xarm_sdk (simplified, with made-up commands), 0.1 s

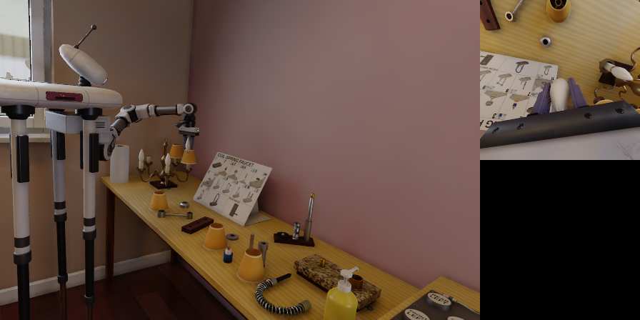R 711 -141 334, 1 0 -100, -21 98 0, 33. Base. Camera -593 -1457 637, 80 57 -19, 59 -80 9
arm.set_servo_cartesian([710.8, -140.8, 334.5, -179.9, 0.8, -167.6])
arm.set_gripper_position(252)
base.move(0.0, 0.0, 0.0)

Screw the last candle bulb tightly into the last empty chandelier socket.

arm.set_servo_cartesian([710.4, -141.4, 334.8, -179.9, 0.9, -167.6])
arm.set_gripper_position(228)
base.move(-2.9, 33.6, 5.8)
